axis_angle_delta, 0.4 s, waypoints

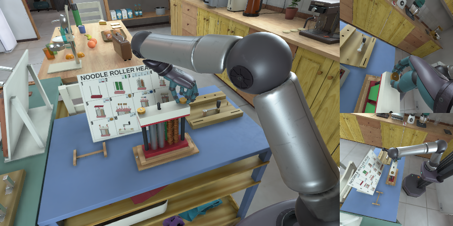R 534 126 242, 0 -1 -100, -31 -95 1, 20, tips 15 29 124, 24 63 125, 6 64 124, -10 42 56, -22 42 51. Base. Camera -16 361 645, 75 -25 -61, -34 -94 -3

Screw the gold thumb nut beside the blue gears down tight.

position: 0.0 0.0 0.0; rotation: 0.10 0.13 -0.99 4.3; gripper: 0.5; thumb: 0.3 1.5 -0.4; index: -0.2 -0.9 -0.3; middle: 0.0 -0.5 -0.2; ring: 0.0 0.0 0.0; little: 0.0 0.0 0.0
base: 0.0 0.0 0.0
